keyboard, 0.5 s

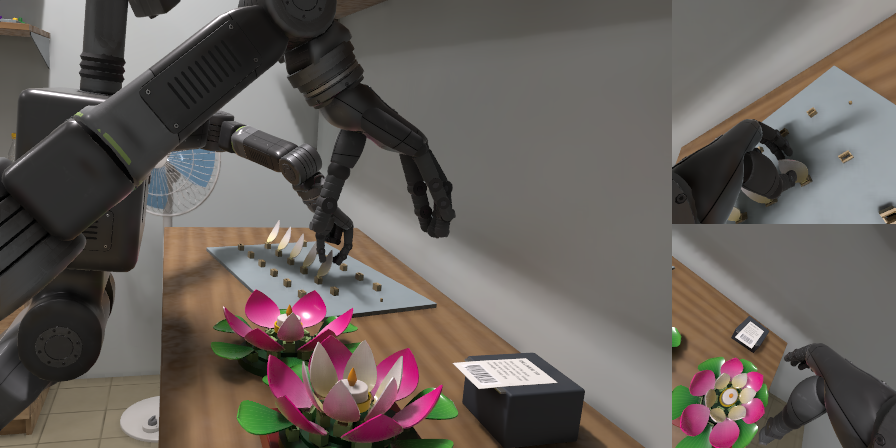R 49 123 610, 0 100 0, 97 0 25, 96, tips 15 -12 123, 21 106 124, 4 106 125, -13 107 122, -28 104 102. L 10 357 1334, -12 99 -6, -88 -13 -45, 20, tips 15 -29 124, 24 -64 126, 6 -64 125, -10 -40 66, -22 -39 60. Base. Camera 425, 1 21 98, 100 -6 0

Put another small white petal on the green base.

L> x17 thumb 0 -9 0 index -1 12 0 middle 0 10 0
